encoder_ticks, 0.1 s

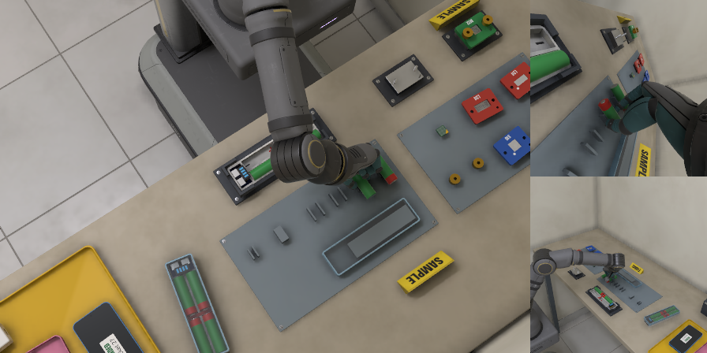R joints 32 25 10 81 37 78 -127, 512 -79 26, 30 -1 -95, 1 100 0, 8, tips 13 25 104, 13 53 106, 6 37 62. Torso joints 335. Base. Camera 704 -403 1230, -23 16 -96, 56 83 0
2409,2328,2159,2972,2471,2933,598,8,13,25,104,13,53,106,6,37,62,335,0,0,2048

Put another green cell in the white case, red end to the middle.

2409,2329,2159,2972,2471,2933,597,4,13,28,103,14,47,104,6,37,62,335,0,0,2048
